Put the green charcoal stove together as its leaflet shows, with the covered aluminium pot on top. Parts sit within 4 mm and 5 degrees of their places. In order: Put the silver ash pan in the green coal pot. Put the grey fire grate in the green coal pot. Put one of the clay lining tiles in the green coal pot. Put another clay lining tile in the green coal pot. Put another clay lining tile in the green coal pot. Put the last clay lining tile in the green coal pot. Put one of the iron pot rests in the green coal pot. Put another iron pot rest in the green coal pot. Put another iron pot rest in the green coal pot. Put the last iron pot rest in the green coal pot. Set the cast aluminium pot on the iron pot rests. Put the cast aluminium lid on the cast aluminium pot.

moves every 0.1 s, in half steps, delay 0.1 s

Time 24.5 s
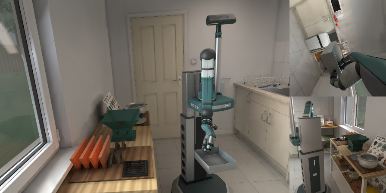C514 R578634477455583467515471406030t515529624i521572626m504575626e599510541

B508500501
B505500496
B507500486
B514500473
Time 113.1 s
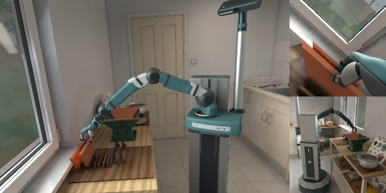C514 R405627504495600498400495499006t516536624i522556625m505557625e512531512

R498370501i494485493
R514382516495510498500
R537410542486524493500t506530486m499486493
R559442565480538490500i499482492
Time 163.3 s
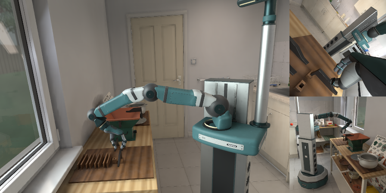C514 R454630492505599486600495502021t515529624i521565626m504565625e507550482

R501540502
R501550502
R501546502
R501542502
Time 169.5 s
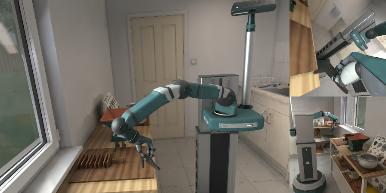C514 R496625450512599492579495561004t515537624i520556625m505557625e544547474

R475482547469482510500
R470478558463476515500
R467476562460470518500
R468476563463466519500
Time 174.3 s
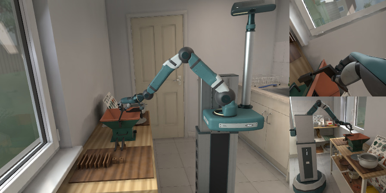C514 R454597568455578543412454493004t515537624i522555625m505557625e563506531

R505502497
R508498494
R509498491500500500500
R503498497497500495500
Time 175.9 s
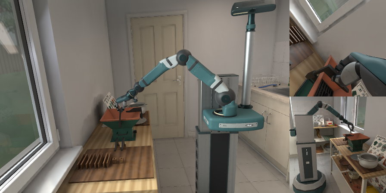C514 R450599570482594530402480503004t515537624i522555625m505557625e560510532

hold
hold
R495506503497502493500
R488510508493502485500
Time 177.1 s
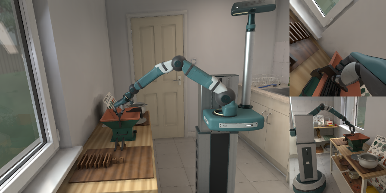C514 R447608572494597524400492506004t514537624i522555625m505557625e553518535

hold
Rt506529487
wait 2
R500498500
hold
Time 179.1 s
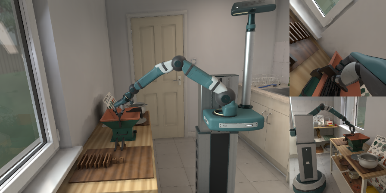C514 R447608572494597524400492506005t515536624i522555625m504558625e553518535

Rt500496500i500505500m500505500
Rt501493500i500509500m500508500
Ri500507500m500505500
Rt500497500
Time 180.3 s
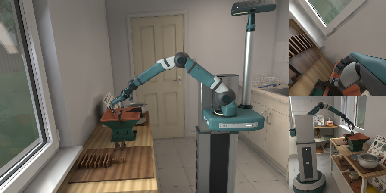C514 R445601553492598519400492502021t515528624i521565625m504565625e555513527

R490586412494494501500
R493610433494496501500
R494614448496496500500
R498596461
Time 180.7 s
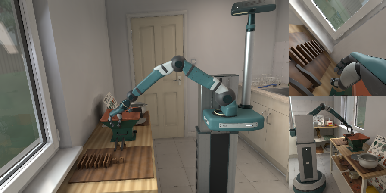C514 R444618539491599515400492499021t515528624i521565625m504565625e550518524

R498570472498498501500
R500538485
R499514494
hold
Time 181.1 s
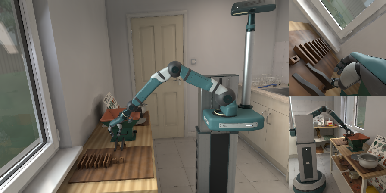C514 R443631534491599513400492497021t515528624i521565625m504565625e545525522

hold
hold
R500520500
R501540502
R501550502
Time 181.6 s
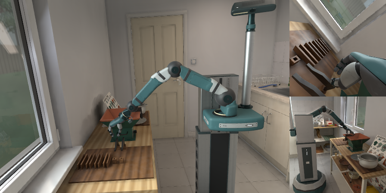C514 R443633534491599513400491497021t515528624i521565625m504565625e543528523

R501544502
R501540502
R501534502
R500522500
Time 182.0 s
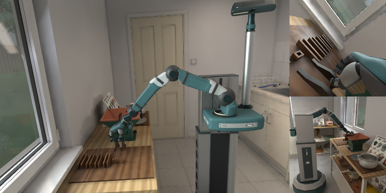C514 R443641534491599513400491497021t515528624i521565625m504565625e541532523

R500508500
hold
Rt500505500i500496500m500495500
hold
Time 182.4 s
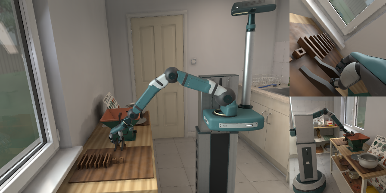C514 R443644535491599514400491497020t515529624i521564625m504564625e540534523

Rt500505500i500496500m500495500
Rt500505500i500496500m500495500
Rt500504500i500496500m500495500
Rt500505500i500496500m500495500
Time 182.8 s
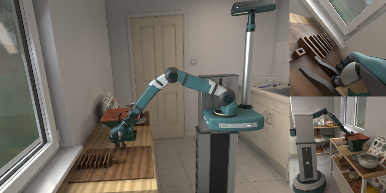C514 R443644535491599514400491497008t515535625i521559625m504558626e540534523

Rt500499500i500496500m499500500
Rt500502499i500499500m500499499
Rt501514495i500493497m500495497
Rt503526490i499486494m501491496
Rt504532485i499481491m501488495
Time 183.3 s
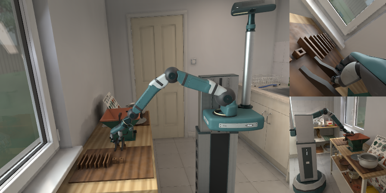C514 R443644535491599514400491497005t515536624i521557625m504557625e540534523

hold
hold
R499478498m500488494
R500456496
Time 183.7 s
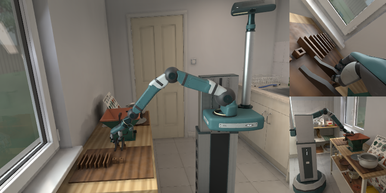C514 R443644535491599514400491498004t516537624i524556625m505556625e540534523

R500438496
R501430497
R498414496
R498398496
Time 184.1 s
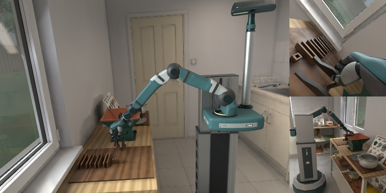C514 R443632534491599514400491497004t516537624i524556625m505557626e545525522

R501388497
R502382499
R500380500
R500382500
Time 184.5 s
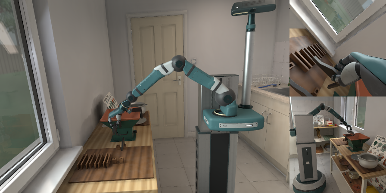C514 R443609534491599513400491497004t516537624i524556625m505557626e554513521

R500384500
R500392500t504530486i496481491
R500414500
R500438500
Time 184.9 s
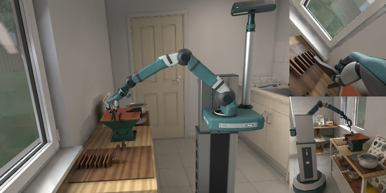C514 R443588534491599513400491497004t516537624i522556625m505556626e559508520

R500468500
R500488500t503531485i504481491m500492495
hold
hold
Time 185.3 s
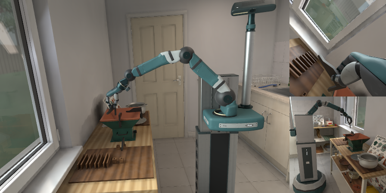C514 R443580534491599513400491497003t516537624i516556625m504554624e561506520

B498500500
Rt502530485m501492496 B493500501
B486500501
B478500502
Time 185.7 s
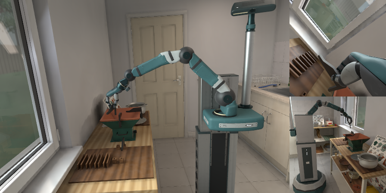C514 R443580535491599514400491497003t516537624i516557625m504554624e561506521

Rt501530486i503480491 B469500503
B462500504
B455500504
Rt501531485i493484492m500488494 B449500505
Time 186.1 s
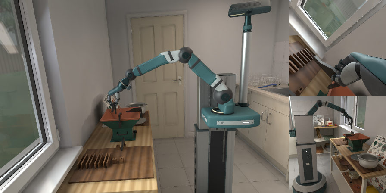C514 R444580545491599513400491496004t516537624i526555625m505557625e562506533

Rt504531485i492488494m500486494 B444500505
B439500506
Rt510530486i500484493 B434500506
B430499507
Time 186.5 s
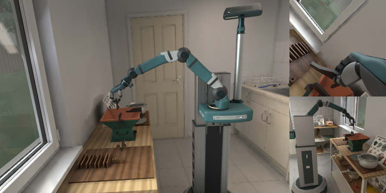C514 R446580566491599513400491495003t509538624i521554624m504558626e564506555

B428499507
B426499506
Rt509531485i496484492m501486493 B425500505
B425500506
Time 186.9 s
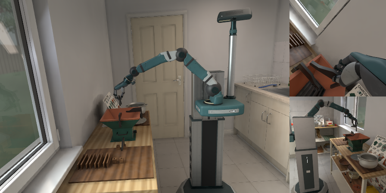C514 R447580592491599513401491493003t511537624i524554624m504558626e565506583

B426499507
B428499508
Rt510531485i494484492 B430499506
B433500504
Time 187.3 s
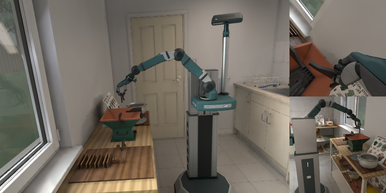C514 R448580619490599513401491491003t512537624i526553624m506558626e567506613

B437500505
B442500505
Rt511532484i494483491 B448500506
B454500505
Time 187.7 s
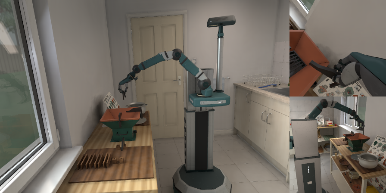C514 R449580643490599513401491490003t513537624i526553624m506558626e567506638

B461500504
B468500503
B476500502
B483500502
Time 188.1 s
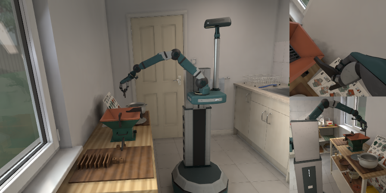C514 R449580658490599512401491489004t516537624i521556625m506555625e567506655

Rt508531485m499490495 B491500501
hold
hold
hold
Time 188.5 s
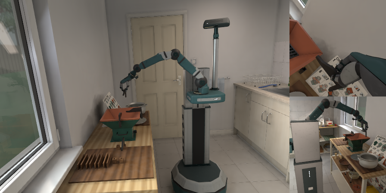C514 R449580662490599512401491488003t518537624i521557625m505554625e567506659

Rt504531485m500493496
hold
Rt502531484
hold
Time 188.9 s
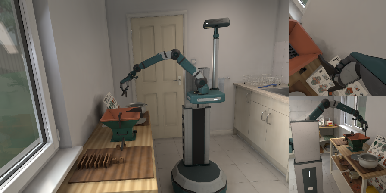C514 R449580662490599512401491488002t520537624i521557625m504553624e567506659

hold
R505502487494504507500t501530485
R508506470487508515500
R511514453480514524500
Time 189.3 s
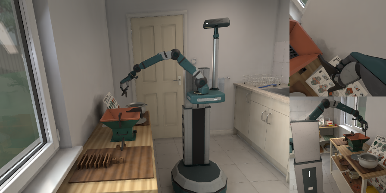C514 R449581660487599510401488490002t520538624i521557625m504553624e569505658

R513518441472516530500t500530486
R515524433468516535500
R515524433467512533500
R513528443471510527500
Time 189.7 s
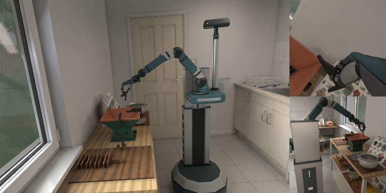C514 R451585648466594493406466506003t519537624i521557625m504554624e573502655

R510530456474506521500
R506536475486504513500t500530485
R504538489
R501524497498500501500
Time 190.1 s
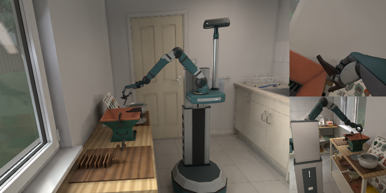C514 R452591640454587482411457515003t518537624i521557625m504554624e571503653

R501508497
hold
Rt500530485m501491495
hold
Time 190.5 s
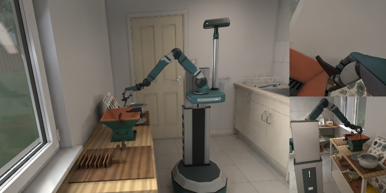C514 R452594640454587481411456515003t517537624i521557625m504555625e569505653

hold
R498504492507494501500
R495510485514490502500
R493514481517488503500t500530486
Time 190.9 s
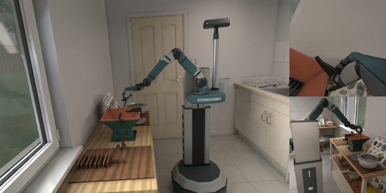C514 R452595639454587483411456511003t517538624i521557625m504555625e568506652

R495512485514490502500
R498510492508494503500
R500506496
R502504499
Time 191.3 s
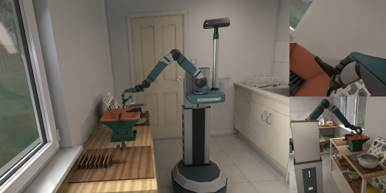C514 R451598636454588488412453503003t516537624i521556625m504555625e567507652

R505500502
R510498507
R510498508499500498500
R503498503504500494500
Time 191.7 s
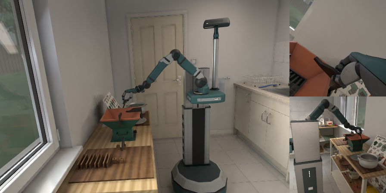C514 R452598637453588488412453503003t516537624i521556625m504555625e567507652

R495500498506498489500
R489500496509496485500t500530485
R489500494509496482500
R489498494509494482500
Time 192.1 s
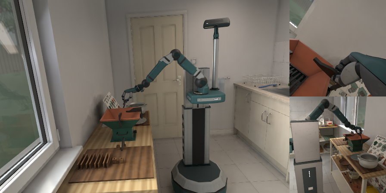C514 R451599637460591491409459500004t515537624i521556625m504556625e567507652

R489498494508494483500
R488502492508494483500
R488504492506494484500
R490504493507496486500
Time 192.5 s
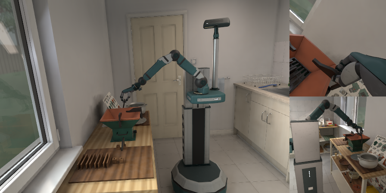C514 R449599636472596495404471494004t514537624i521556625m504556625e565509651

R491504495506496489500
R496502495
hold
R501496497500500500500
